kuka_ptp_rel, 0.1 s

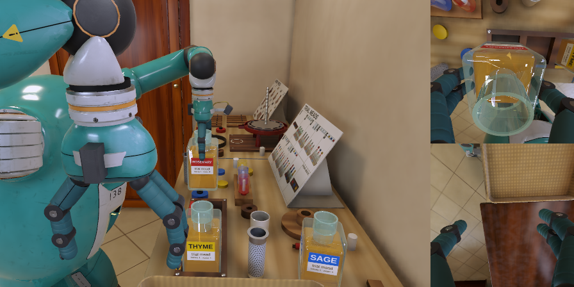R joints 106 118 -67 118 117 -104 28, 308 -426 324, 1 0 -100, 100 1 1, 102, tips 0 -60 145, 12 59 147, -12 59 147. L joints 110 66 -72 126 -72 89 -6, 356 130 231, 0 0 -100, 0 -100 0, 82, tips 0 50 146, 12 -48 147, -12 -48 147. Torso joints 457. Base. Camera 420 -698 544, -3 94 -34, 100 4 0

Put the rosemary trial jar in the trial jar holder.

R: GRIP(102.2)
L: PTP_REL {A1 -1.71, A2 -0.51, A3 -0.97, A4 0.71, A5 -2.39, A6 -1.22, A7 0.60}
L: GRIP(67.0)
